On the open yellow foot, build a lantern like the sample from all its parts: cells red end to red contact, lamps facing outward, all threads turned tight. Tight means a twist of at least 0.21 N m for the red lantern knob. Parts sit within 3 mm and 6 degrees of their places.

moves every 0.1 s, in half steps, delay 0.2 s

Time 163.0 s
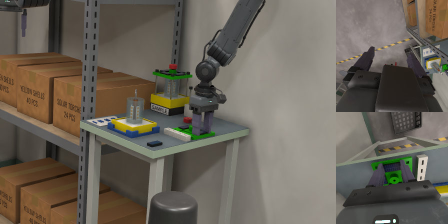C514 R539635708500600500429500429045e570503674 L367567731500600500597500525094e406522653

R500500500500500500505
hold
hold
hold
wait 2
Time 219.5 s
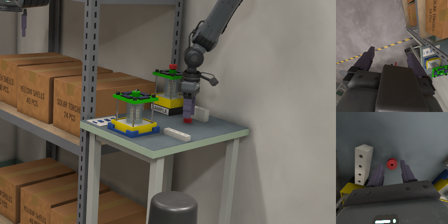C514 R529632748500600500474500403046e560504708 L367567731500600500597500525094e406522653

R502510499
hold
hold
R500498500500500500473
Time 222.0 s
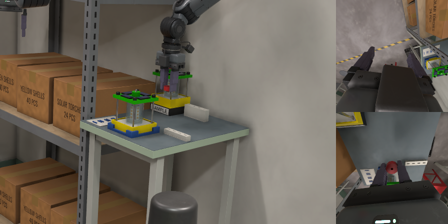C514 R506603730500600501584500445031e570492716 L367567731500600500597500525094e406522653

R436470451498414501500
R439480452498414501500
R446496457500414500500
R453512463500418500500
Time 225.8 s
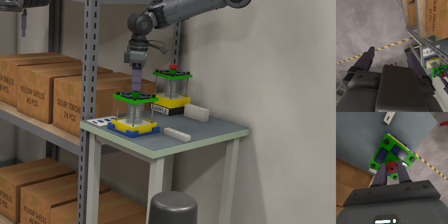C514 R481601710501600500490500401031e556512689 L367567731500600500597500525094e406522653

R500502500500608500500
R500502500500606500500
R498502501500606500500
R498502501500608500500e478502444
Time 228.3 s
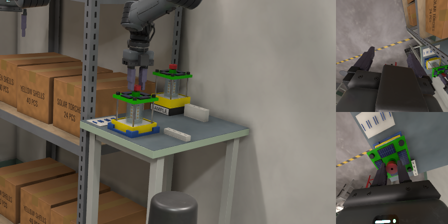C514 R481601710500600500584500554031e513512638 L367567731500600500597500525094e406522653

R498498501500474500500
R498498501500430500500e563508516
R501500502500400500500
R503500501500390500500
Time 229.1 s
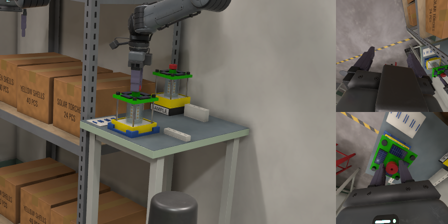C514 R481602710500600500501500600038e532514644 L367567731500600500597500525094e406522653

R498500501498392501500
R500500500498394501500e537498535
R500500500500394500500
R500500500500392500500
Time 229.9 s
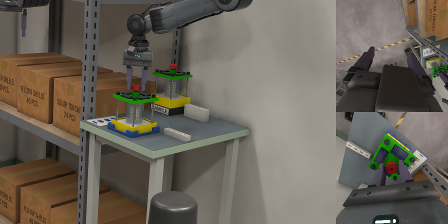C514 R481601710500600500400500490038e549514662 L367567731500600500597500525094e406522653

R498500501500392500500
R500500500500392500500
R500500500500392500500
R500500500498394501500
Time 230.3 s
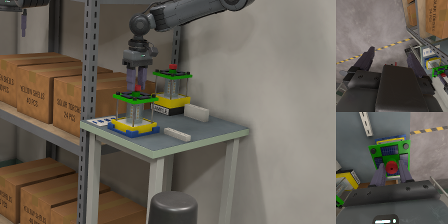C514 R481601710501600500441501420038e554514675 L367567731500600500597500525094e406522653

R500500500498394501500
R500500500500392500500
R500500500500392500500
R500500500500394500500
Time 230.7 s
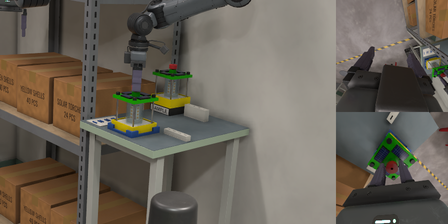C514 R481601710500600500520500402038e557511691 L367567731500600500597500525094e406522653

R500500500500392500500
R500500500499392498500
R498500501499392498500
R497500499500392500500
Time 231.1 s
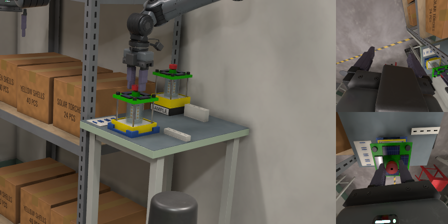C514 R482601710500600501586500449038e557507706 L367567731500600500597500525094e406522653

R500500500498392501500
R500500500498392501500
R500500500500418500500
R500500500500462500500
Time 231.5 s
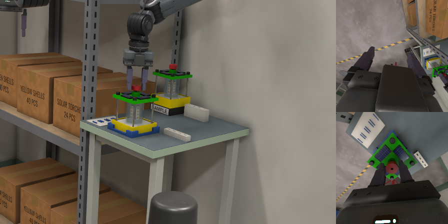C514 R481601710500600500595500530038e554503719 L367567731500600500597500525094e406522653

hold
hold
R499500498500500500477
hold
hold
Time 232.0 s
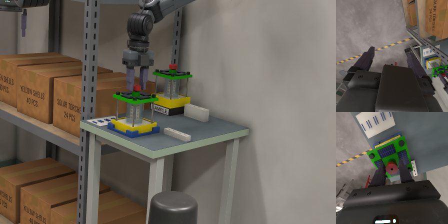C514 R481601710500600500584500555038e552500723 L367567731500600500597500525094e406522653

hold
hold
hold
hold
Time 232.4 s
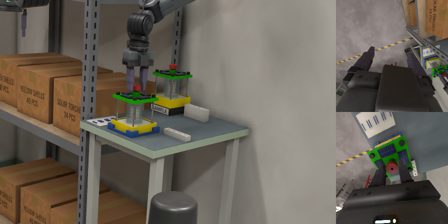C514 R481601710500600501584500555032e552500723 L367567731500600500597500525094e406522653

hold
R500500500500526500500
R500500500500570500500
R500500500500600500500
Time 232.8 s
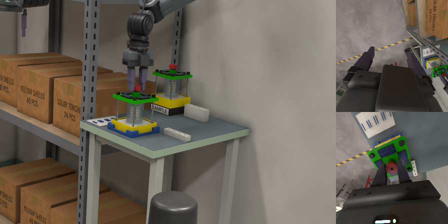C514 R481601710500600501584500555031e552500723 L367567731500600500597500525094e406522653

R500500500500608500500
R500500500500608500500
R500500500500608500500
R500500500500608500500e507518450
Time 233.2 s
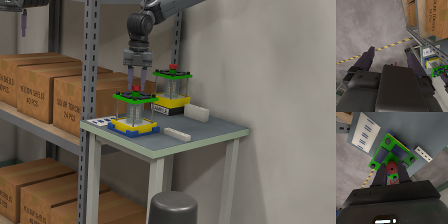C514 R481601710500600501600500491031e555504714 L367567731500600500597500525094e406522653

R500500500500608500500
R500500500500608500500
R500500500500610500500
R500500500500610500500
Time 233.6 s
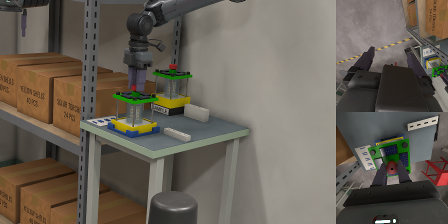C514 R481602710500600500561500420031e557509703 L367567731500600500597500525094e406522653

R500500500500608500500
R500500500500608500500
R500500500500608500500
R500500500500608500500
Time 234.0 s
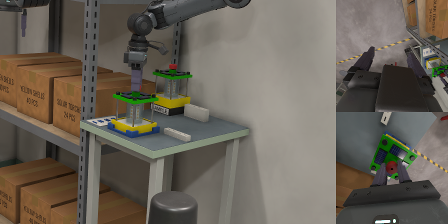C514 R481602710501600500481500402031e556512687 L367567731500600500597500525094e406522653

R500500500500608500500
R500500500500608500500
R500500500500606500500
R498500501500608500500
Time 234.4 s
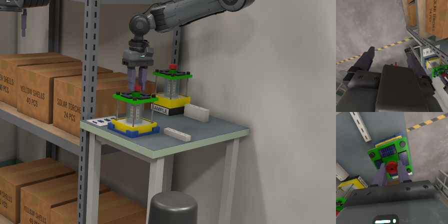C514 R481602710500600500414500449031e552514670 L367567731500600500597500525094e406522653

R498500501500608500500
R500500500500608500500e473500458
R500500500500608500500
R498500501500606500500
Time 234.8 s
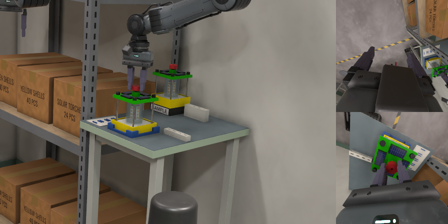C514 R481602710500600500404500530031e547514657 L367567731500600500597500525094e406522653

R498500501500606500500
R498500501500608500500e457500465
R500500500501608502500
R498500501501608502500e447498468
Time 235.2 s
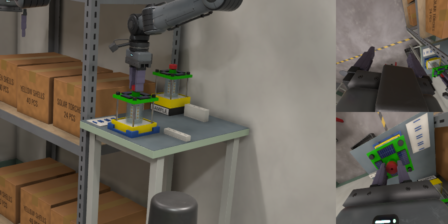C514 R481602710500600500458500591031e539514649 L367567731500600500597500525094e406522653

R498500501500608500500
R498500501500606500500
R498500501501606502500e422492471
R500500500500582500500
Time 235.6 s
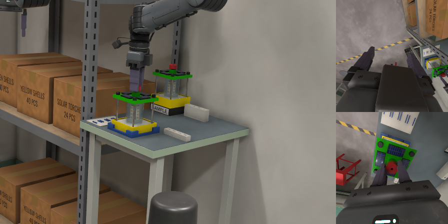C514 R481602710500600500540500592031e527514642 L367567731500600500597500525094e406522653

R500500500500538500500
hold
hold
hold
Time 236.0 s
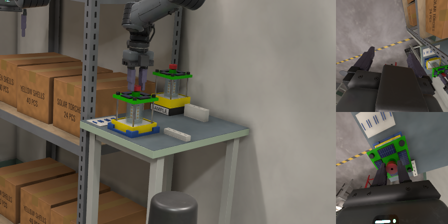C514 R481602710500600500584500555031e515513638 L367567731500600500597500525094e406522653

R500500500500500500510
R500500500500500500507
hold
hold
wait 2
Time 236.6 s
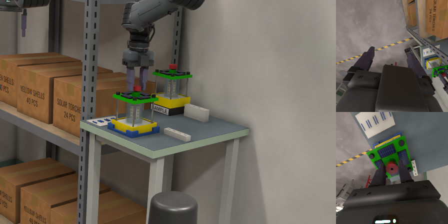C514 R481602710500600500584500554041e515513638 L367567731500600500597500525094e406522653

R498500501500474500500
R498500501500430500500
R501500502500400500500e575506522
R502500499501392502500
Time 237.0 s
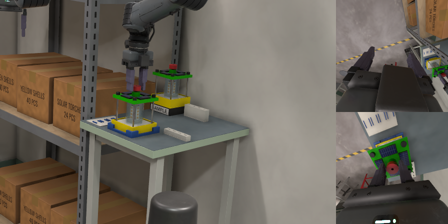C514 R481602710500600500574500567038e517513639 L367567731500600500597500525094e406522653

R500500500501392502500
R497500499500392500500
R498498501500392500500e551502533
R500498500498392501500
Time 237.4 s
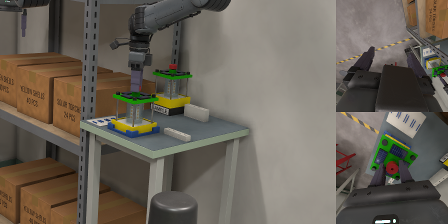C514 R481602710500600500501500600038e532514644 L367567731500600500597500525094e406522653

R500500500498392501500
R500500500498394501500e535500536
R500500500500394500500
R501500502500392500500
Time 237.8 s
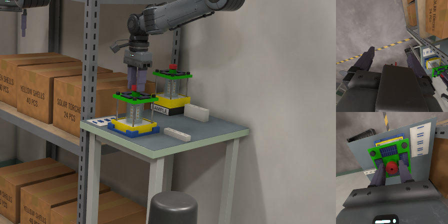C514 R481602710500600500426500567038e542514652 L367567731500600500597500525094e406522653

R500502500498392501500
R499500498498392501500
R500500500498394501500
R498500501500394500500
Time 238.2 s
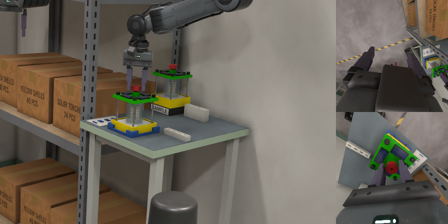C514 R481602710500600500400500490038e549514662 L367567731500600500597500525094e406522653

R498500501500392500500e519496573
R500500500498392501500
R500500500498392501500
R500500500500392500500
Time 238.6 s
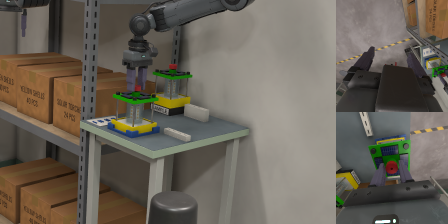C514 R481602710501600500441501420038e554514676 L367567731500600500597500525094e406522653

R500500500500394500500
R500500500499394498500
R500502500499392498500
R500502500500392500500
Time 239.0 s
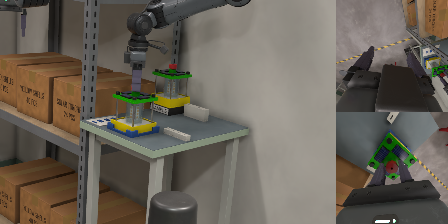C514 R481602710500600501519500402038e557511693 L367567731500600500597500525094e406522653

R500500500498392501500
R500500500498392501500
R498500501500392500500
R500500500500392500500
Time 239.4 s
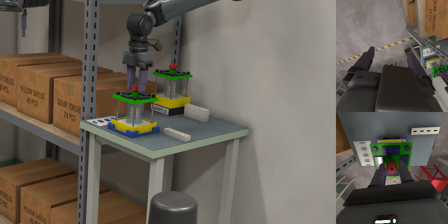C514 R481602710500600501586500449038e556507707 L367567731500600500597500525094e406522653

R500500500500392500500
R500498500500392500500
R499498498500418500500
R500500500500462500500
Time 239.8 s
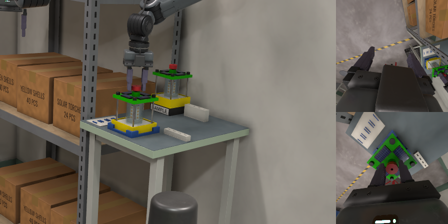C514 R481602710500600501595500530038e553502719 L367567731500600500597500525094e406522653

hold
hold
R497500499498500501477
hold
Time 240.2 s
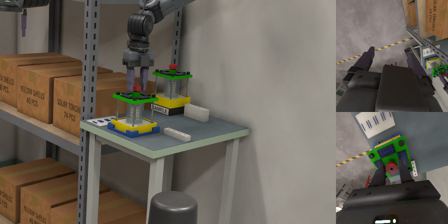C514 R481602710500600501584500555038e552500724 L367567731500600500597500525094e406522653

hold
hold
R500500500
hold
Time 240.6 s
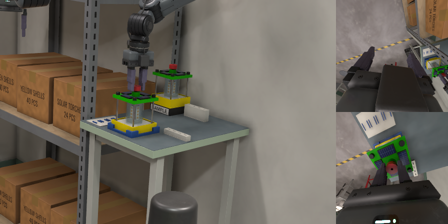C514 R481602710499600500584501555031e552500724 L367567731500600500597500525094e406522653

R500500500502526499500
R500500500502570499500
R500500500500600500500
R500500500500608500500
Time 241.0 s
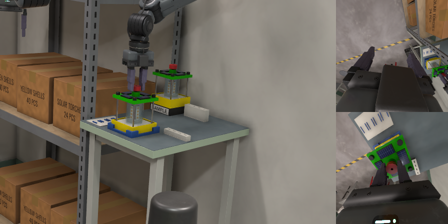C514 R481602710499600500591500541031e552501723 L367567731500600500597500525094e406522653

R500500500500608500500
R500500500499608498500
R500500500499608498500
R500500500500608500500
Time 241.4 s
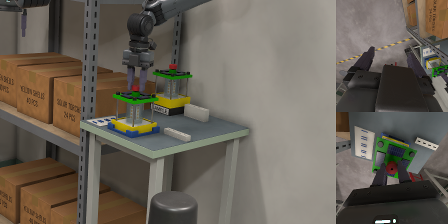C514 R481602710500600501592500461031e556505712 L367567731500600500597500525094e406522653

R499500498500610500500
R500500500500610500500e497518439
R500500500498608501500
R498500501498608501500
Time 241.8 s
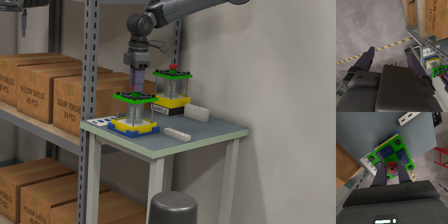C514 R481602710500600501532501405031e557510699 L367567731500600500597500525094e406522653

R500500500500608500500
R500500500498608501500
R500500500498608501500
R500500500500608500500
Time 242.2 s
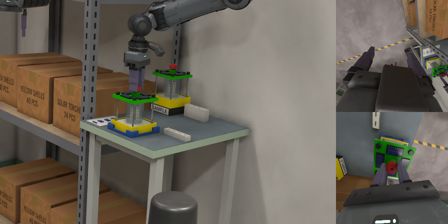C514 R481602710501600500451500413031e556513684 L367567731500600500597500525094e406522653

R500500500500608500500
R500500500500608500500
R500500500501608502500
R500500500501606502500
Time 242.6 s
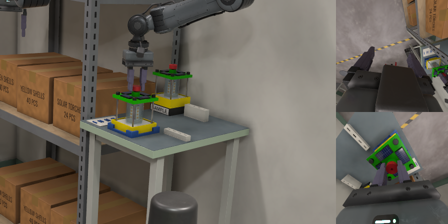C514 R481602710501600500402501478031e551514667 L367567731500600500597500525094e406522653

R500500500500606500500e471500454
R500500500501608502500
R500500500501608502500e466498461
R500500500501606502500
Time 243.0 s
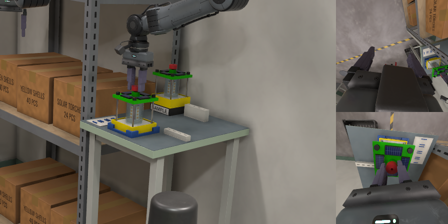C514 R481602710500600500418500558031e545514656 L367567731500600500597500525094e406522653

R499500503501608502500
R501500502501608502500e453500467
R500500500500606500500
R500500500500608500500
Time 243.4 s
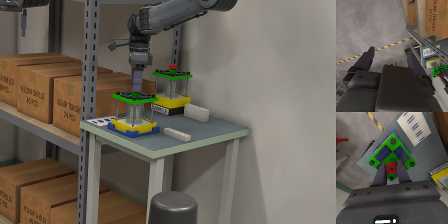C514 R481602710500600500489500599031e536514647 L367567731500600500597500525094e406522653

R500500500500608500500
R501500502500608500500e426492471
R500500500500582500500
R500500500502538499500
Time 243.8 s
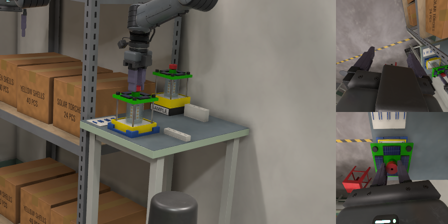C514 R481602710500600500566500575031e523514641 L367567731500600500597500525094e406522653

hold
hold
R500500500500498500510
R500500500500498500507
hold
